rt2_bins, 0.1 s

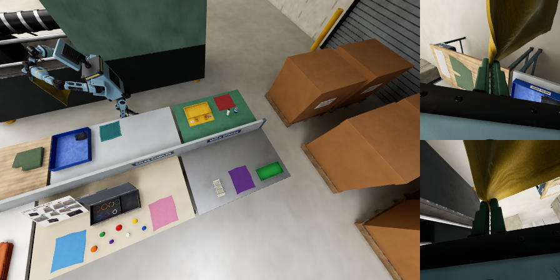R 633 -185 569, 62 0 -79, 14 98 11, 4. L 632 65 567, 61 -1 -79, -76 26 -59, 5. Base. Camera -776 2020 1829, -20 -40 -90, -94 35 6

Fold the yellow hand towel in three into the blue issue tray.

0 128 128 128 128 128 128 241 128 128 128 128 128 128 241 144 128 128
